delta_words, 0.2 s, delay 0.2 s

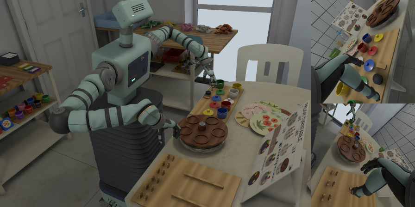R 4 696 837, 0 100 0, 86 0 51, 52, tips 13 7 105, 20 72 105, 5 72 105. L 275 802 1473, 0 100 0, -51 0 86, 81, tips 13 10 103, 20 -85 105, 5 -90 106. Base. Camera 1637, -4 53 85, 100 7 0

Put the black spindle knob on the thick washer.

R right 0 tipaway 0 close 1t500500500i500500500m500500500 L down 12 close 21t500486501i500509500m500515500 B500500500
